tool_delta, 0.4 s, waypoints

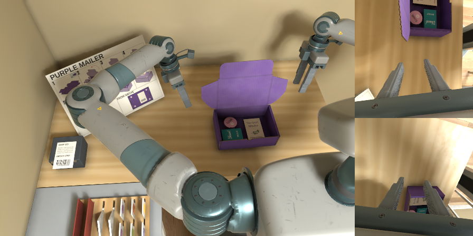R 463 916 766, -11 96 -25, 8 -24 -97, 49. L 6 926 711, 31 93 -17, 20 -24 -95, 50. Base. Camera 1081, -3 83 56, 100 3 0

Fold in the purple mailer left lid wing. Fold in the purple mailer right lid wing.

R502500500500500500500 L508487497496499514500 B500500500
